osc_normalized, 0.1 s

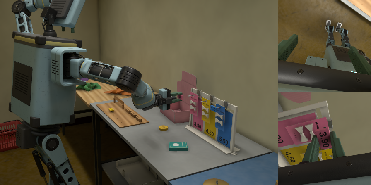R 520 -510 228, 96 -28 1, -1 1 100, 25. L 270 247 557, 0 0 -100, 0 -100 0, 110. Base. Camera -748 -1607 747, 63 72 -28, 75 -66 0

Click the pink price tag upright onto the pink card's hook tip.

[0.030, -0.046, 0.000, 0.000, 0.000, 0.000, 1.00, 0.000, 0.000, 0.000, 0.000, 0.000, 0.000, -1.00, 0.000, 0.000, 0.000]
